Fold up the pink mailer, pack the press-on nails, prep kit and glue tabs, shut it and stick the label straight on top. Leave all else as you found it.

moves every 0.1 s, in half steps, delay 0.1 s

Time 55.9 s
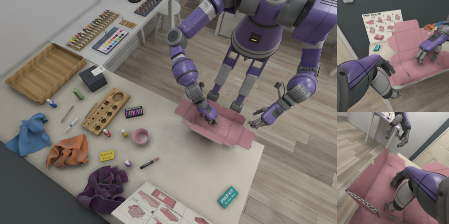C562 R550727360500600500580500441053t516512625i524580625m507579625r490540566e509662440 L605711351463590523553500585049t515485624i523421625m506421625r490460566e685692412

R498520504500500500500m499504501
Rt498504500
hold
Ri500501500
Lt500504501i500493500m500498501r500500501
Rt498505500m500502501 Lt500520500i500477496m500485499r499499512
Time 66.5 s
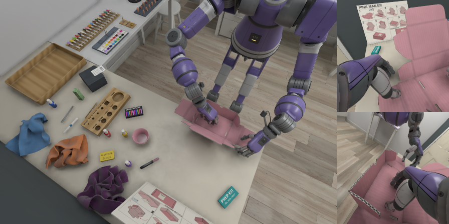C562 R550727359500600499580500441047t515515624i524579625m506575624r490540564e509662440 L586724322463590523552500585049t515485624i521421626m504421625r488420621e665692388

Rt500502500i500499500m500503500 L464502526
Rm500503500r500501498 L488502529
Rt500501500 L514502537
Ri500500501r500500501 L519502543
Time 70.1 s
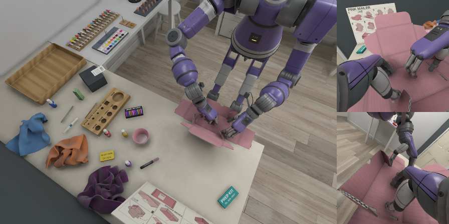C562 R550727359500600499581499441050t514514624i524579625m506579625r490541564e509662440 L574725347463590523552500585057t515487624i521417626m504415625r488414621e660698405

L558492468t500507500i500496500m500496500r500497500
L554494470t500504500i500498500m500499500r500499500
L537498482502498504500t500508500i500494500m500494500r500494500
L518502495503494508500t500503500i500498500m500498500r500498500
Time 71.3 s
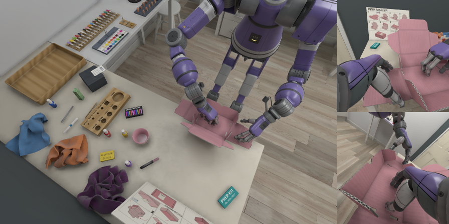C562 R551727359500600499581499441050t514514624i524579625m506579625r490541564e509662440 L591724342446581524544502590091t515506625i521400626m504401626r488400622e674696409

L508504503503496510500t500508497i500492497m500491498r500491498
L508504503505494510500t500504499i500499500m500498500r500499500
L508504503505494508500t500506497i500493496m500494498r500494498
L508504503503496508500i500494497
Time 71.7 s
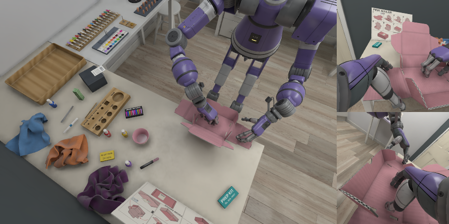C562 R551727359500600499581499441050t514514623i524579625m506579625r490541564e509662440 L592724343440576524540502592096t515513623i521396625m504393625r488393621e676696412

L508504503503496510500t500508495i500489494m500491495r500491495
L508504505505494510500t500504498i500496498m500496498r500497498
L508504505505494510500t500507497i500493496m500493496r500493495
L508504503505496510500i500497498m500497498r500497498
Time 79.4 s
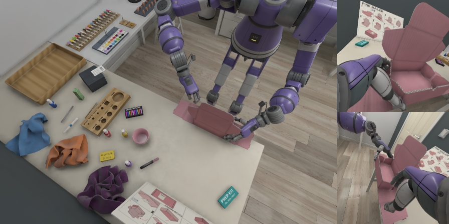C562 R528708387512599498543493410058t515511625i524584626m506584625r490541566e495646479 L577724345433564537550503587096t517513622i521385619m503389623r488393622e671696404

R432534562495504492500t500494500i500505500m500505500
R438530556494504494500i500504500m500504500 Lt496463501r499508502
R462518534496502496500
R489506509
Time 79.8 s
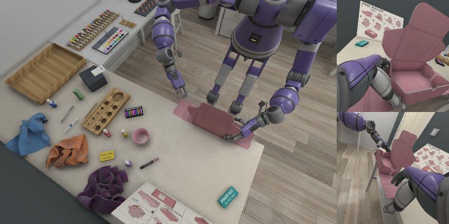C562 R514715400518598494540487409068t515505625i524588626m506588625r490541566e496641491 L577724345433564537550503586096t516513622i521385619m503389622r488394622e671696404

R500502500
Li499522506m503519503
R498506502498498500500t500498500i500502500m500502500
R481524519488488501500
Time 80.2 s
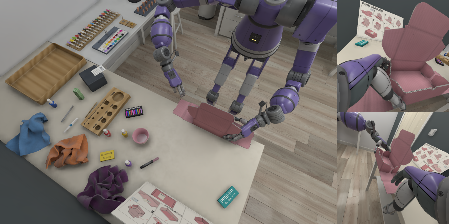C562 R512716401518598493539486409070t515504625i524589626m506589625r490541566e497641491 L577724345433564537550503586096t516513622i521385619m503389622r488393622e671696404

R462544536478480503500t500497500i500504500m500503500
R453556541472478502500
R455564537470476500500t500497500i500503500m500504500e514546495
R467578516472478496500i500502500m500503500e522578469
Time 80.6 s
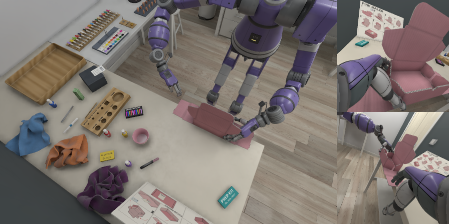C562 R505724407519596481550474417076t515501625i524593626m506592625r490541566e499646494 L577724345433564537550502587096t516513622i521384619m504389623r489393622e671696404

R482592495476482492500t500497500i500502500m500503500e538610444
R501594482481486489500i500502500
R516576473487488491500
R530546466494490496500
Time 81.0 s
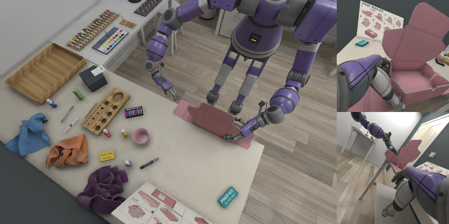C562 R502742407529590467558456432082t515498625i524595626m507595625r490541566e506666483 L577724345433564537550502587096t516513622i521384619m504389623r489393622e671696404

R536516464500492500500e516524477
R526488478e503502508
R509468493e490484525
R502458498e486476529
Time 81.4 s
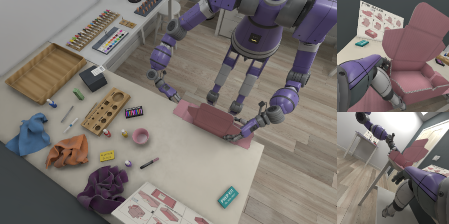C562 R508747401533588466561453437083t515498625i524596626m506596625r490541566e510673476 L577724345433564537550502587096t517513622i522384619m504389623r489393622e671696404

R506458498e486476527
R508458495e486476523
R515466491
R525480484m500501500
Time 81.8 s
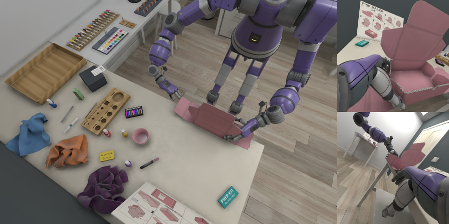C562 R509738400532588466561453436083t515498625i524596626m506595625r490541566e507667482 L577724345433564537550502587096t517513622i521384618m504388623r489393622e671696404

R534498478498498500500t500499500i500501500
R538502476t500504501i500499500m500498500r500500499
R536498478500496500500t501511501i499495501m500494500r500500497
R529488482t501526500i499488501m500488499
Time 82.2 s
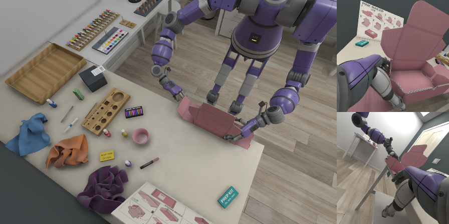C562 R516736396533588466562453437083t515498625i524597626m506595626r490541566e507667482 L577724345433564537550502586096t517513622i521384618m504388623r489393622e671696404

R521476483500496500500t501529499i499485501m500487499r500500497
R515474481500494500500t502537493i499480499m500483497r500500497
R514476475500494500500t499487499i501502499m500507501r500499503
R514478473500494500500t499477500m500515501
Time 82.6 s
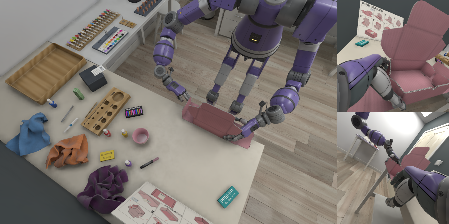C562 R521731392534588467564453439034t516529624i523580627m506576624r490541562e506667481 L577724345433564537550502586096t516513622i521384618m504388623r489393622e671696404

R514476473500492500500t499485502i501498499m500507503r500500504
R520476467498490498500t500496499i501502499m501508501e494496472
R529480462498490496500t500500499i501508500m501509501
R529482462498490498500t500496500i501512501m501514501
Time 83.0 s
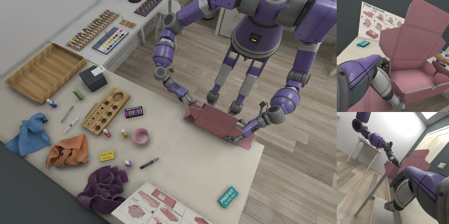C562 R523726387536588468567452443045t515514625i523573625m506576625r490540566e505666477 L577724344433564536549502587096t516512623i521384618m503388623r488393622e671696404

R522484465498490498500t500499500i500508500m500506500
R516488469498490496500i500505500m500501500
R514492471496488496500t500505500i500499500
R507488480496490496500i500498500m500496500
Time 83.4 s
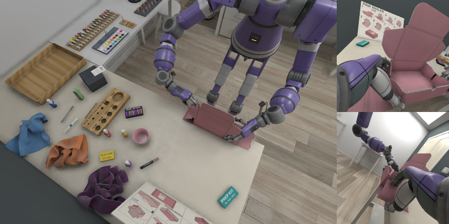C562 R529722380541586470569449449055t515512624i524580625m507585625r490540566e506668469 L577724345433565536550503587096t515512623i521384618m504388623r488392622e671696404

R503484492496494494500t500505500i500497500m499495500
R498478498496496494500t500503500
R498472500494496494500t500501500i500503501m500495500
R498468500495498492500t500503500i500502501m500499500r500500499
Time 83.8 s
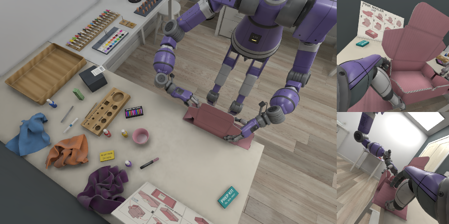C562 R530719377547583470570445455044t515517624i524573624m506580625r490540566e506668466 L577724345433564537550502587096t516512622i521384618m504388623r489392622e671696404

R500468498495500490500t500499500i500505501m500499500r500500499
R506474494493500487500t500499500r500499500
R515484491489500481500t500498500r500500501
R523494487487500479500e515520489
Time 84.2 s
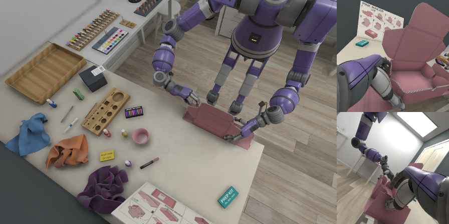C562 R530712376553578466566437459046t515516624i524577625m506578625r490540566e506668466 L577724345433564537550502587096t516512623i521384618m504388623r489392622e671696404

R527502484487500481500t500499500i500501500
R527506484491500487500
R529510484t500499500i500502500m500502500
R527512484507500511500
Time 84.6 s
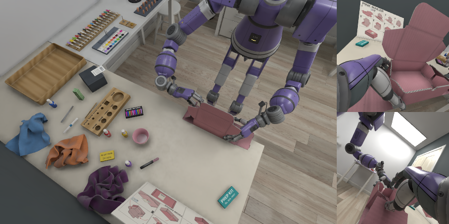C562 R536711373563567460557426464049t515514624i524578625m506578625r490540567e510673463 L577724345433564537550502587096t516512623i521384618m504388623r489392622e671696404

R525512484516500525500
R523510487520500531500
R521514489520500531500t499504500i500498500m500498500
R517516491518500529500t500509500i500496500m500497500r500500499e479470489
